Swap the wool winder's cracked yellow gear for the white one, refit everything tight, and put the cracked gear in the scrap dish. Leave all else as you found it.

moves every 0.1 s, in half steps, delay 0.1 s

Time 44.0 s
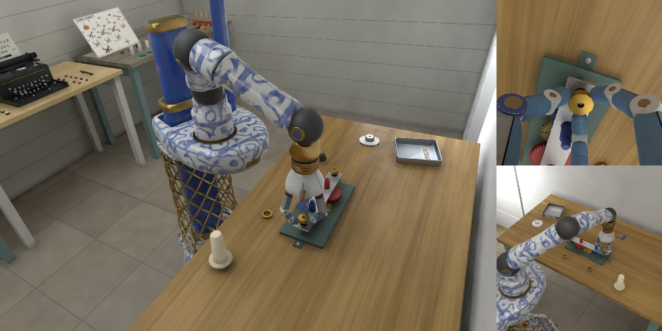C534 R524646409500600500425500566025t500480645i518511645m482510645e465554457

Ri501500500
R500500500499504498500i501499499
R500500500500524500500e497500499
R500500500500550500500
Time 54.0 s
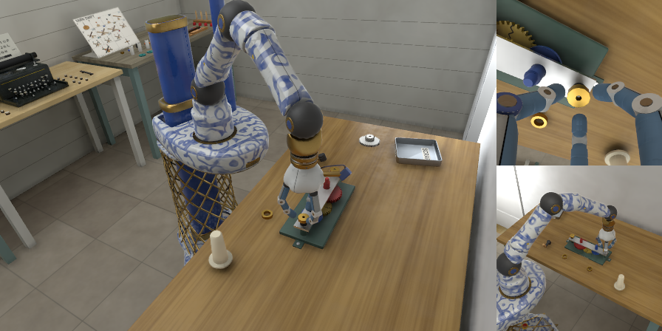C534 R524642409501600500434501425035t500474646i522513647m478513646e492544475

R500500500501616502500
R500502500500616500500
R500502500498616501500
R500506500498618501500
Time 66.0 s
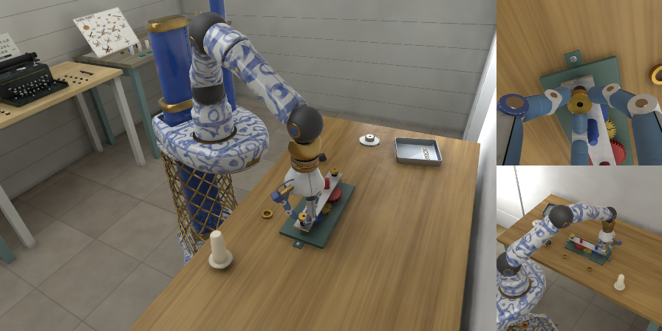C534 R524645409500600500468500595022t500481646i517509646m484510645e474548464

R501498502500434500500e437540459
R500488500499464498500i488496495m510493495e444534468
R499480498e473512488
R501484502t500506498i491497496m508494496
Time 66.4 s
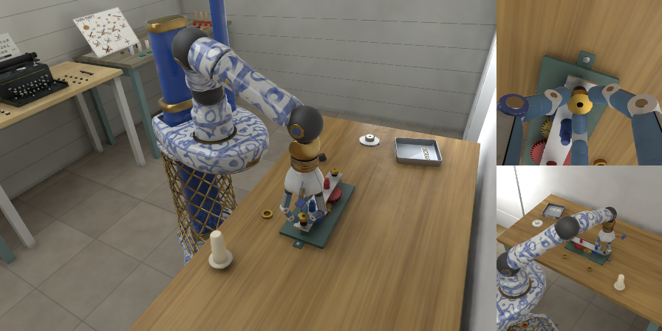C534 R524644409500600500425500566022t500482646i517510646m484510645e463554457

Rt500504498i493498497m507496496
Ri494498497
hold
R499498498
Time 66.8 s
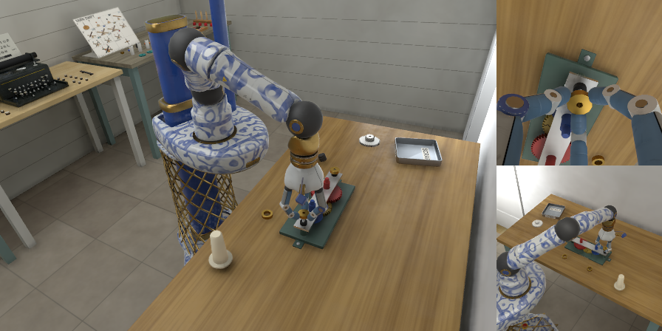C534 R524642409501600500425501566023t500481646i516510645m483509645e462554457

R496486495500508500500
R492478488500524500500
R478494469500556500500
R466520452502586499500
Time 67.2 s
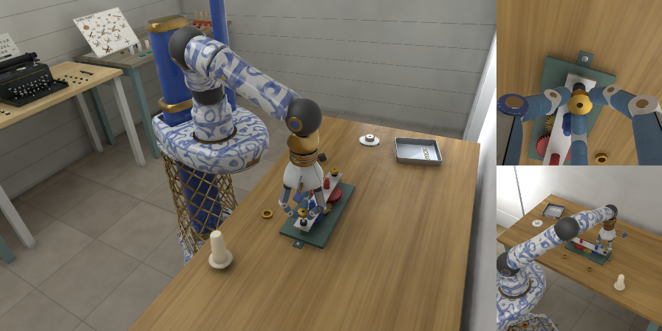C534 R523639408501600499430501572023t500481646i516510645m483509645e462553458

R461544443502600499500
R459560444500602500500t500506497i492496496m509495495
R463566451499590503500t500507497i490495496m511494495
R470564459499574503500t500508497
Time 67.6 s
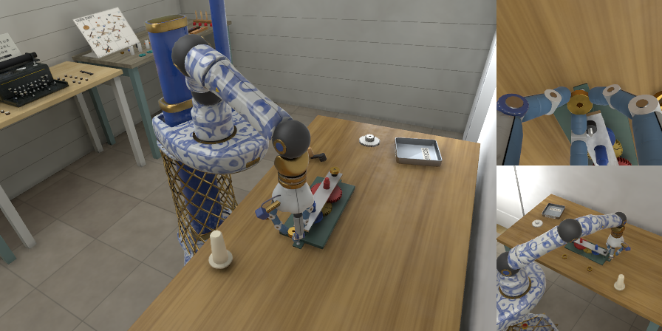C534 R514650395501600500501500600022t500481645i516510645m483509645e465560453

R484548476498544501500m511494495
R496528493t500506498i492497497m509495496
R500514500t500502499i497499499m503498499
R501508502t500499500i501500500m499500500
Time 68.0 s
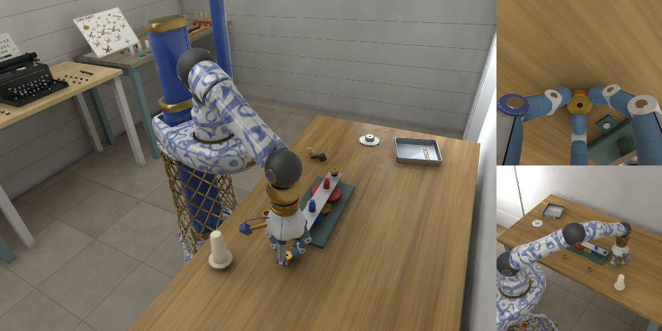C534 R511658391500600500528500596022t500482646i516510646m483509645e466564451

Rt500498500i501500500
Rt500498500i502501500m499501500
Rt500498500m498501500
Ri502501500
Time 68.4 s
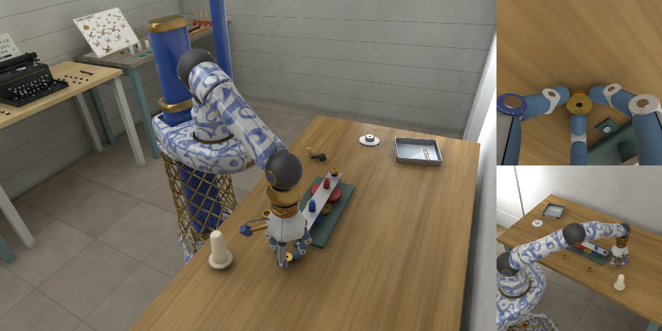C534 R511659391500600500527500596026t500479646i518511646m481510646e466564451

R500498500t500498500i502501500m498501500
R500486500t500497500i502501500m498502500
R501472502500504500500i502501501m498502501
R509460514500530500500i502501501
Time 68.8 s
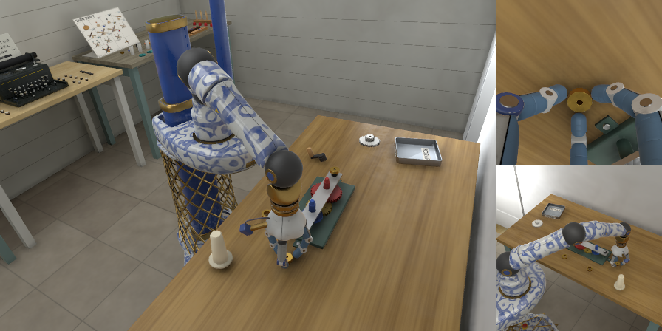C534 R512658391500600500527500596032t500476646i520512646m479512646e466563451

R519452527502556499500t500501501i499499501m501500501
R526448536500576500500t500501500i498499499m502499499
R530448541500586500500t500504498i493496497m507496497
R530452543502588499500t500501500i499499500m501500500
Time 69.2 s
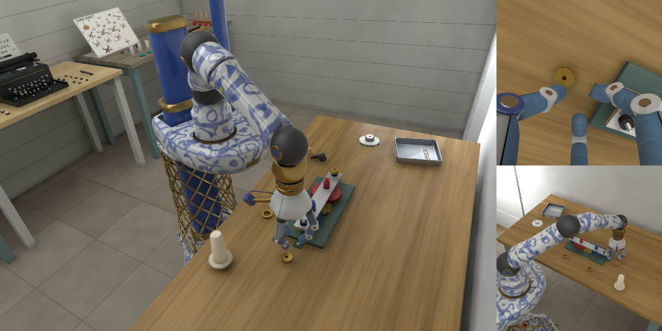C534 R516647397501600499566500575031t500476646i520512646m480512646e469555456

R528460542503588501500t500503499i496497499m504498499
R528472542503588501500t500506498i492495497m507496497
R527484540500582500500t500499501i501500501m499501501e521478527
R519502527500556500500t500501500i498499499m502499499
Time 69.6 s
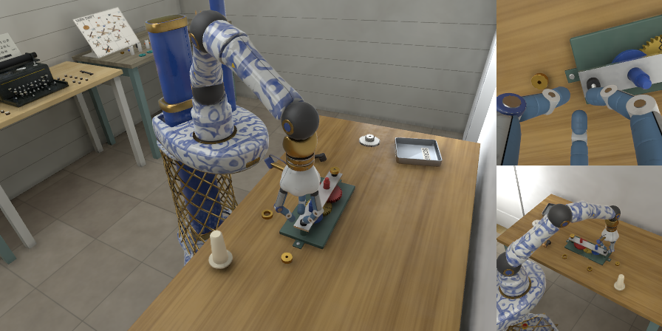C534 R522640407500600500598500519018t500481644i513507644m486508644e475547465

R511516513502530499500t500498502i505503502m496502502
R503514503t500499501m497501502
hold
R498500501500500500500
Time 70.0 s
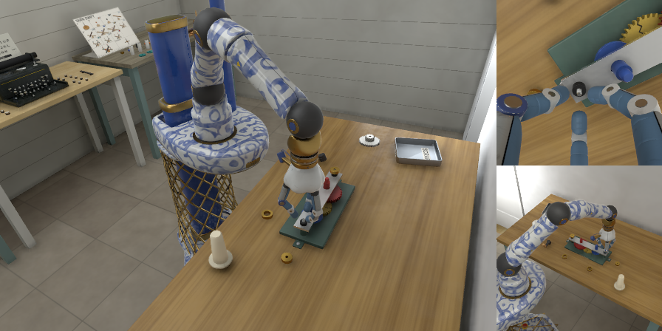C534 R524642409501600500600499499025t500479646i517510646m482510646e477546467

hold
R500500500
R500508500
R501518502
R501524502
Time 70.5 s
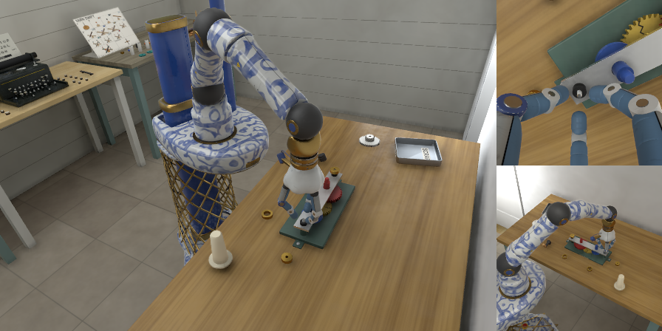C534 R524644409501600500600499499026t500479646i518510646m481511647e477546466

R500522500t500502500i498499500m503499500
R500516500m503499499
R500510500t500504498i495497498m506497497
R500506500t500501500i500501500m500499500
